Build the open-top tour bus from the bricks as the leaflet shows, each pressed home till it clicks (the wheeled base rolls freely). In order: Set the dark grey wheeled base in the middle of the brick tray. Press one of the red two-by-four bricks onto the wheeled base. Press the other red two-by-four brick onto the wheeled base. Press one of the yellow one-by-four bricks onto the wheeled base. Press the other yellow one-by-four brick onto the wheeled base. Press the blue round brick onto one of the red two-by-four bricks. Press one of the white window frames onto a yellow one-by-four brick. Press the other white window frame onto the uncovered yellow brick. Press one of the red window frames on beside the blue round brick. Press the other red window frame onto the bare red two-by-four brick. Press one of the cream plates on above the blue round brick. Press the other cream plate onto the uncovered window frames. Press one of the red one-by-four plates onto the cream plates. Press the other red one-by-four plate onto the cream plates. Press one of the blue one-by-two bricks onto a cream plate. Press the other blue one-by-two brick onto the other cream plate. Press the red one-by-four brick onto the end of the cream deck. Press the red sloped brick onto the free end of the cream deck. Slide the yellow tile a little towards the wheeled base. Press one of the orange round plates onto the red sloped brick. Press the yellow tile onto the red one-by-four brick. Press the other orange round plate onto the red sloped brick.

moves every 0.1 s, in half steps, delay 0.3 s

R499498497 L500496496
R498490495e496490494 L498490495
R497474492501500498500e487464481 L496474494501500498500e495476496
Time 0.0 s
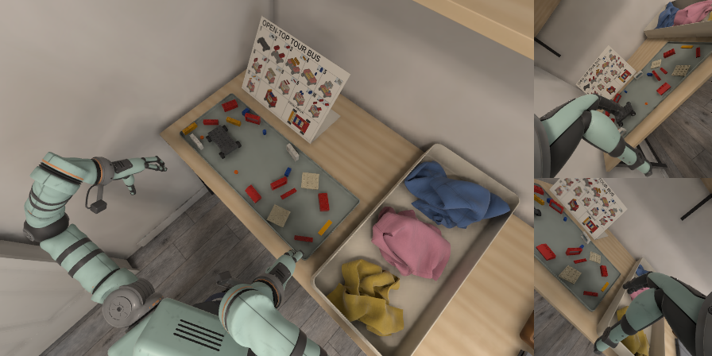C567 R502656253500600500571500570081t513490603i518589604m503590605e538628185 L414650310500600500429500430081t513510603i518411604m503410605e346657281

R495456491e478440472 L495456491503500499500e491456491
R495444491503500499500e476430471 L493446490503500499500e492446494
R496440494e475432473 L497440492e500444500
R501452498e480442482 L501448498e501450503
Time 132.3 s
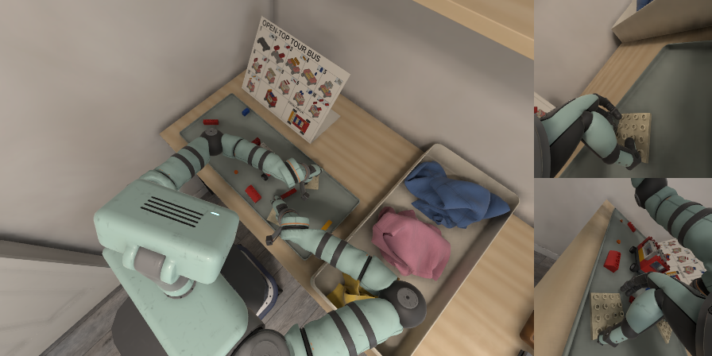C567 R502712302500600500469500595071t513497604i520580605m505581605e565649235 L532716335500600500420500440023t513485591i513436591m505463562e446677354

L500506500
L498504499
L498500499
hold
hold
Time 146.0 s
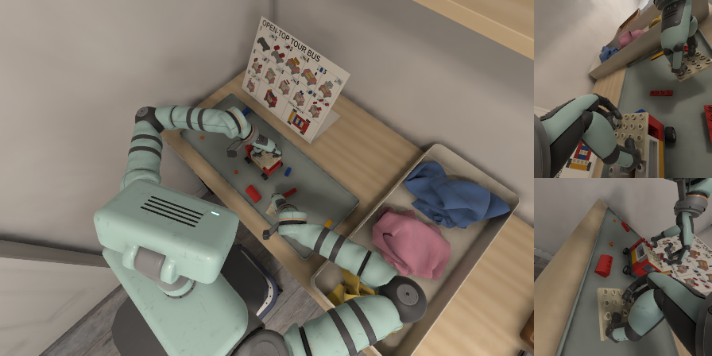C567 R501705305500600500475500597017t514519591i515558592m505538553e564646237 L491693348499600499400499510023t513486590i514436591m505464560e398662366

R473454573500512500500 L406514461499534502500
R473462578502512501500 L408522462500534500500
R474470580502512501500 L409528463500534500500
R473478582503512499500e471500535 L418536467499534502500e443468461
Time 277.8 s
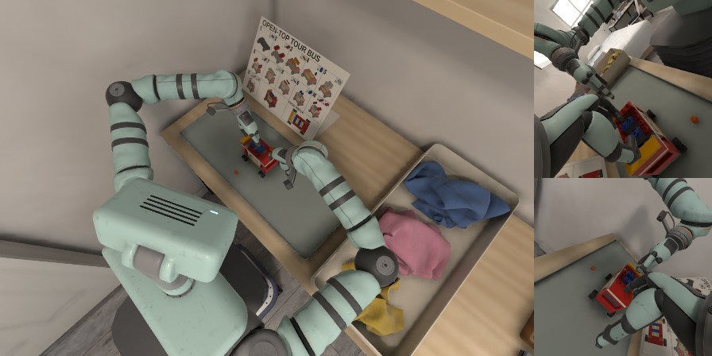C567 R504683332499600500432499574053t513495605i513584605m505536562e555648254 L478683360500600500432500573017t515481592i514442591m505463562e394633364

R548494410 L459564465
R548498410498502499500 L467570471498498499500
R548500410 L475576477
R546500409497502501500 L482576483e506516507
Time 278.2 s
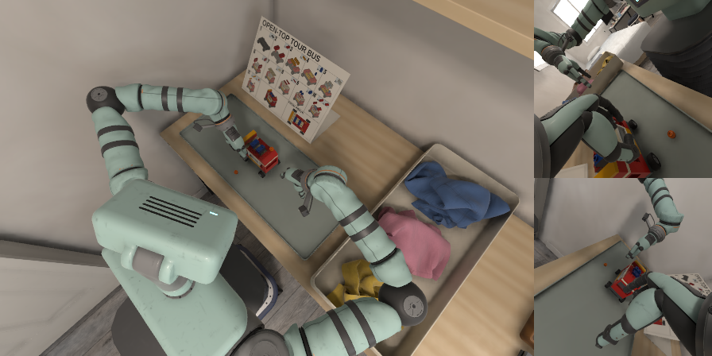C567 R514681313500600501433499574053t513495605i513584605m505536562e565646236 L466693350501600499431501573015t514480591i514442591m505463562e383632360

R546502411 L490564489
R548504410 L495546496500498500500
R546506409 L497524497
R546508411500502500500 L499504497
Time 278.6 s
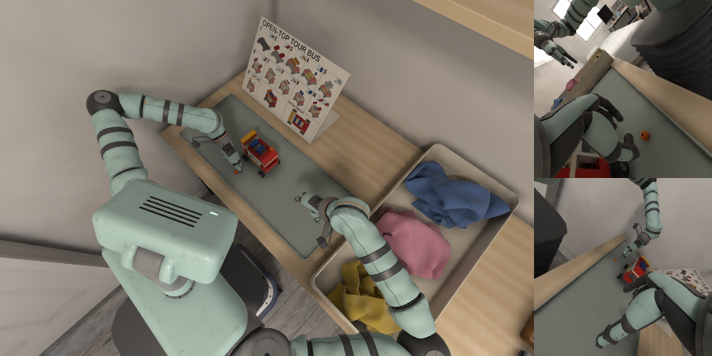C567 R524681294500600501434499576053t513495605i513584605m505536562e570646214 L461710346502600498431502572015t514480591i514442591m505463562e380635359

R543512416
R539516425
R530520444497502501500
R519522463
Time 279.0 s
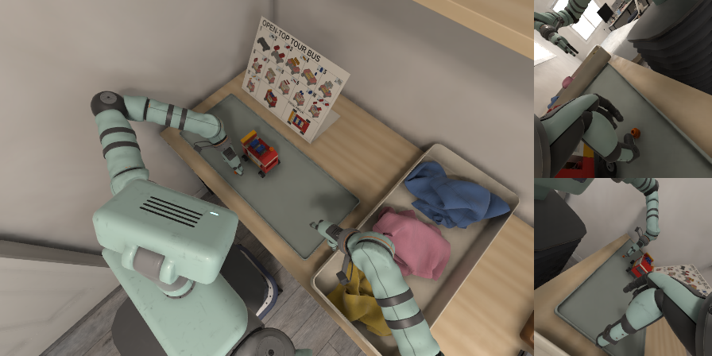C567 R534683275500600502435499576053t513495605i513584605m505536562e567643189 L461714346502600498430503572015t514480591i514442591m505463562e381638360

R509514480498500499500
hold
hold
hold
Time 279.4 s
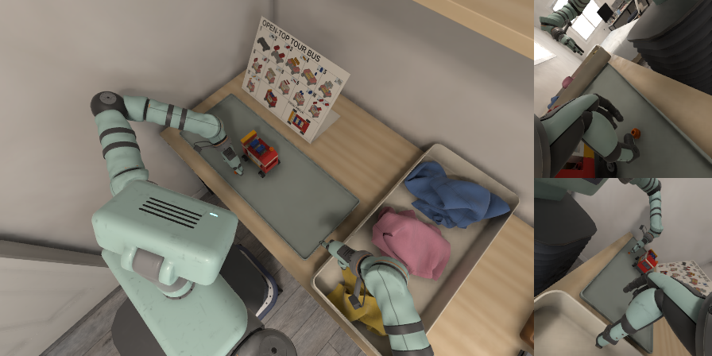C567 R540687264499600501436499577053t513495605i513584605m505536562e562640175 L461714346502600498430502572015t514480591i514442591m505463562e382638360

hold
hold
L497498501
hold
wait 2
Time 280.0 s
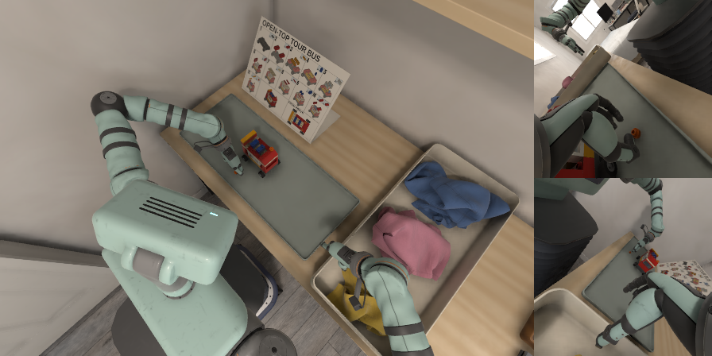C567 R540688264500600500436500577053t513495605i513584605m505536562e562640175 L461714346502600498430502572015t514480591i514442591m505463562e382638360

L499514497
L498530495500502500500
L497526497
L498516499
L501510498
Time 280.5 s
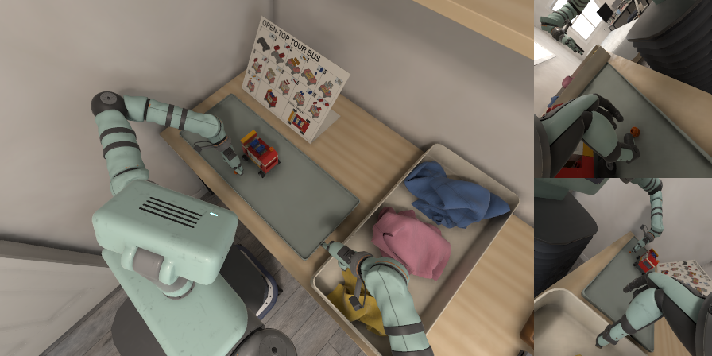C567 R540688264500600500436500577053t513495605i513584605m505536562e562640175 L461716346501600498430502572015t514480591i514442591m505463562e382638361

L499506497
L498502499
hold
Li500502500
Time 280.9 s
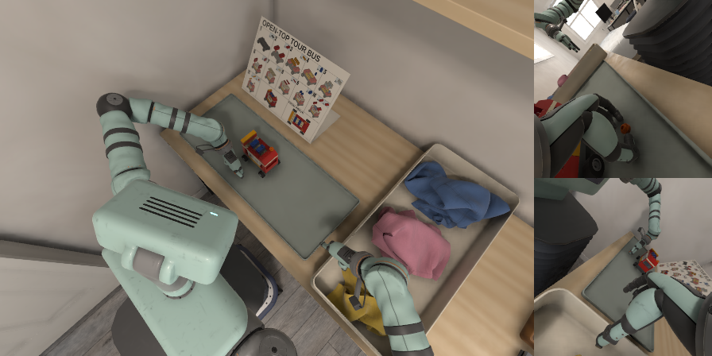C567 R540688264500600500436500577053t513495605i513584605m505536562e562640175 L461721346501600498431502572015t514480591i514442591m505463562e383641362

Lt500497499i501505499m500500498
Lt500495499i501507498m500500497
Lt501495499i501506498
L499498497t501496499m500500497
Lt500497500i500502500m500500497
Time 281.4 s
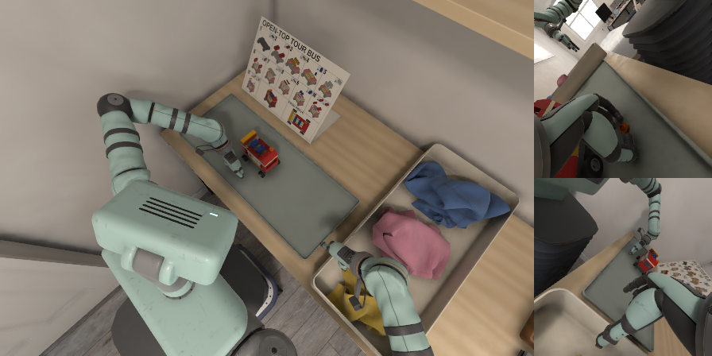C567 R540688264500600500436500577053t513495605i513584605m505536562e562640175 L461721346501600498431502572013t514479590i514443591m505463562e383641362

Lt500498500
Lt500498500i500502500m500500497
Lt500497500i500503500
Lm500500498
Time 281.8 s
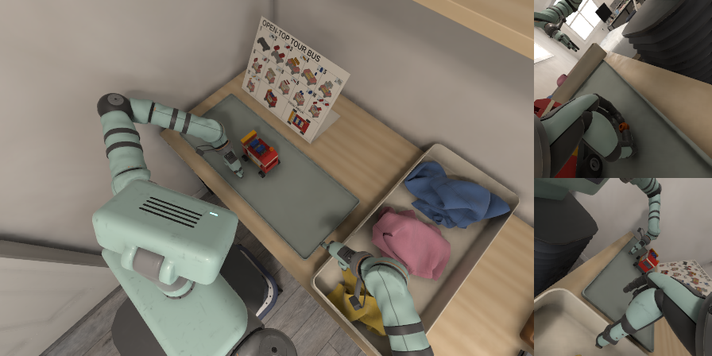C567 R540688264500600500436500577053t513495605i513584605m505536562e562640175 L461721346501600498431502572006t515474589i515448590m505463558e383641362

Li501504499m500500498
Lt501496499
L498496499m500499498
L498492499
L499486497i500504499
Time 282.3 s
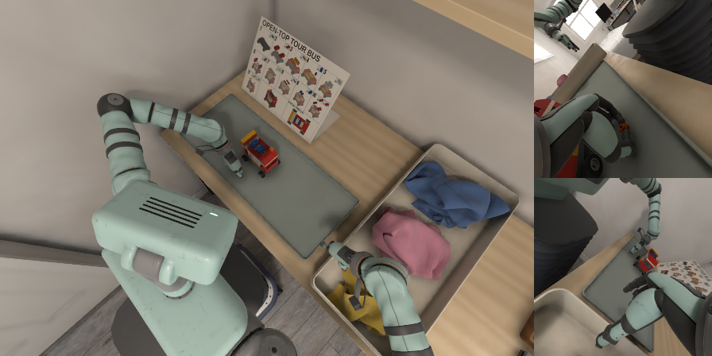C567 R540688264500600500436500577053t513495605i513584605m505536562e562640175 L461721346501600498431502572005t514474590i515449591m505463555e383641362

L501478498
L501462498
L504448500
L513434500t500495498i501505498
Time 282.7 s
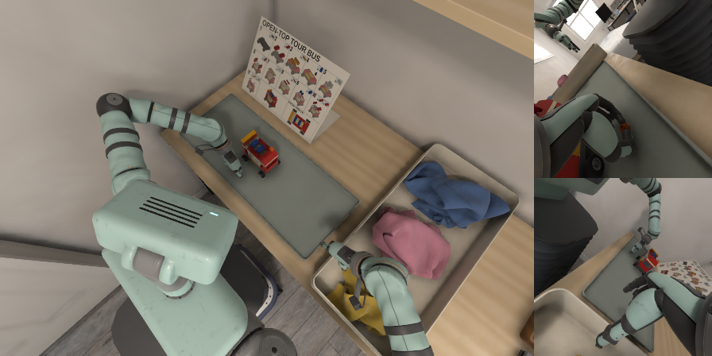C567 R540688264500600500436500577053t513495605i513584605m505536562e562640175 L461720346501600498431502572005t515473590i515449591m505462552e383640361

L525424498
L536424499
L547430499
L555438499
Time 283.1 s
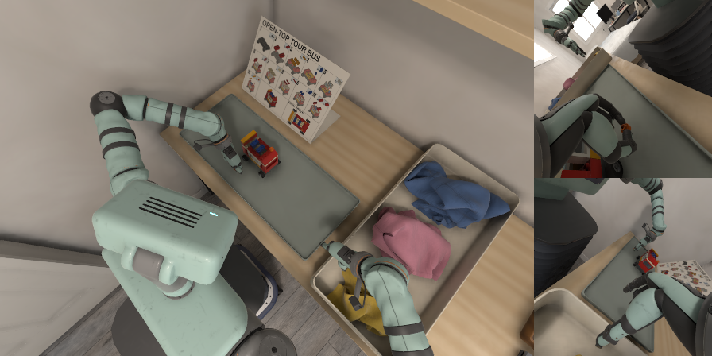C567 R540688264500600500436500577053t513495605i513584605m505536562e562640175 L462712346502600498431502572005t515474590i515450591m505462552e381636360

Re503502503 L560446499499502497500e553492518
L562456500
L560466499
L548482500500500500500
